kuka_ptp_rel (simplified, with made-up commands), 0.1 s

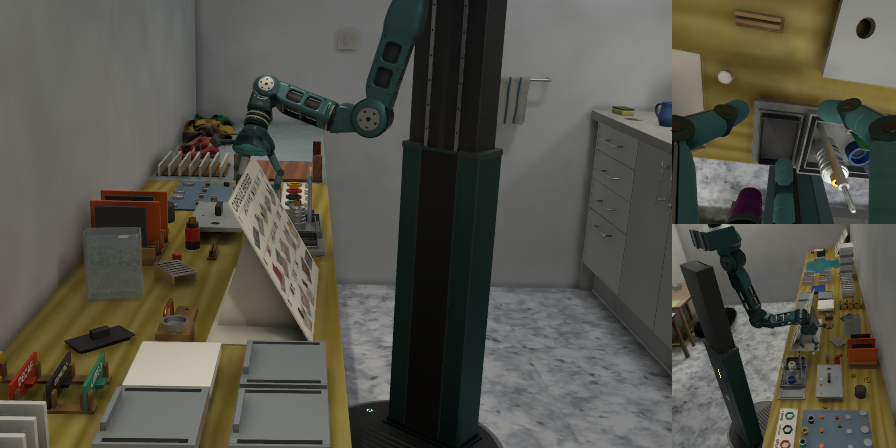R joints 63 8 99 41 -99 105, 303 -279 150, 1 0 -100, -93 -37 -1, 69, tips 0 -43 153, 37 21 153, -37 21 152. Torso joints 836. Base. Camera 1627 1138 620, -73 -63 -27, -66 75 3

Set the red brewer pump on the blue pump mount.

PTP_REL {A1 0.11, A2 -0.06, A3 0.11, A4 0.06, A5 -0.09, A6 -0.05}
GRIP(69.7)
SET_base({forward 27.5, left 0.0, turn_left -0.04})
